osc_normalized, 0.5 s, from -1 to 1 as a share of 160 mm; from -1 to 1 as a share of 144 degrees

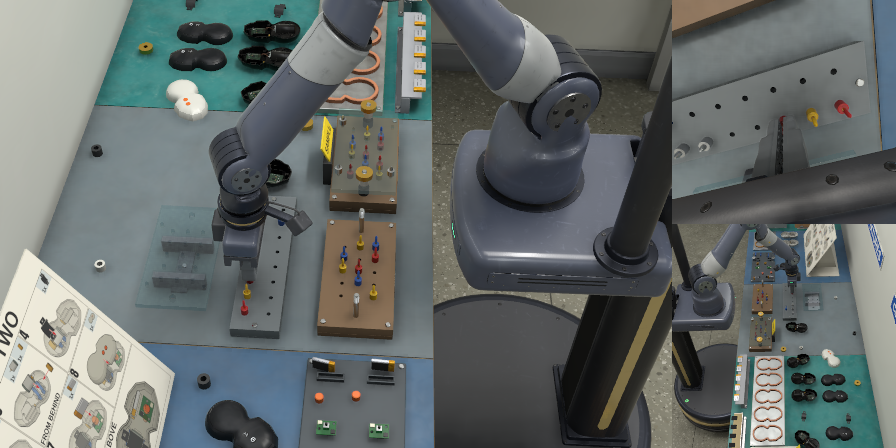R 480 160 846, 1 0 -100, 2 100 0, 3. Base. Camera 313 1020 1902, 3 -67 -74, -100 -5 0

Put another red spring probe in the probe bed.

[0.002, -0.004, 0.099, 0.000, 0.000, 0.000, 0.99, 0.000, 0.000, 0.000]
